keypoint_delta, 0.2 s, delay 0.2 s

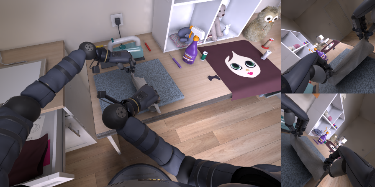R 35 478 311, 30 89 34, 59 -45 67, 0, tips 17 37 124, 22 50 126, 6 49 126, -12 44 120, -27 49 109. L -43 487 481, 41 91 8, -89 42 -16, 0, tips 15 -38 124, 22 -51 126, 3 -46 125, -11 -45 119, -28 -49 109. Base. Head -4 55. Camera 1361, 0 82 57, 100 0 0

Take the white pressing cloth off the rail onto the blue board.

R487512494488504501485505504t501529487i497483492m499491495r500500500l500500500 L488508498498501498498501498t504473488i497519491m502507496r500500500l500499500 B500500500 E500500
